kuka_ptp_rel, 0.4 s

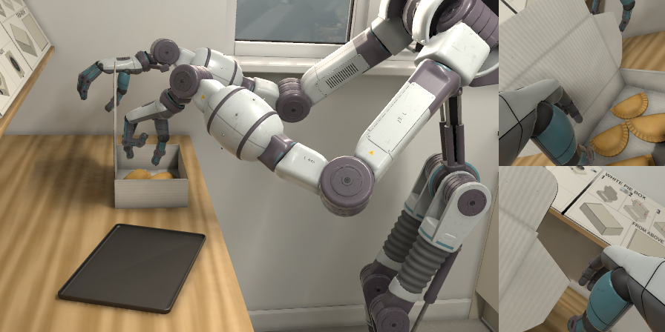R joints 55 12 -16 75 29 -49 -6, 970 -138 1048, 45 16 -88, 84 27 48, 60, tips 22 17 154, 30 97 155, 6 98 155. L joints 48 26 -28 97 30 -76 14, 789 156 984, 9 0 -100, -96 28 -8, 31, tips 21 -23 153, 22 -93 155, 9 -55 90. Torso joints 546. Base. Camera 567 1622 1507, -4 -94 -34, -100 1 6

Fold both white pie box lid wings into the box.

R: PTP_REL {A1 -0.02, A2 -0.33, A3 -0.11, A4 0.24, A5 -0.53, A6 -0.04, A7 0.43}
R: GRIP(46.9)
R: SET_thumb({thumb_x 0.0, thumb_y 2.7, thumb_z 0.0})
R: SET_index({index_x 0.0, index_y -2.9, index_z 0.0})
R: SET_middle({middle_x 0.0, middle_y -2.8, middle_z 0.0})
L: PTP_REL {A1 -8.83, A2 7.74, A3 6.85, A4 9.41, A5 -4.44, A6 8.56, A7 4.70}
L: GRIP(30.8)
L: SET_middle({middle_x -0.1, middle_y 0.1, middle_z 1.7})
